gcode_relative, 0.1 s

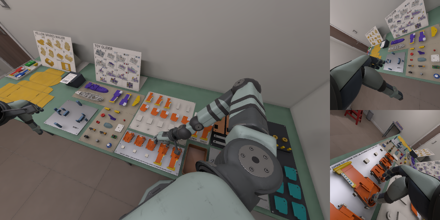R 344 -156 54, -3 11 -99, 78 62 5, 52, tips 13 7 105, 20 71 105, 5 71 105, -9 34 55. L 520 213 389, 0 0 -100, -100 0 0, 81, tips 13 10 103, 18 -89 104, 3 -89 105, -11 -90 102. Base. Head -31 54. Camera 116 -38 748, 50 -30 -81, -52 -85 0

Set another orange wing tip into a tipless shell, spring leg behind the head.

T1 G91 G1 X18.0 Y-14.3 Z0.0 A-0.5 B-0.4 C0.2 S52.0
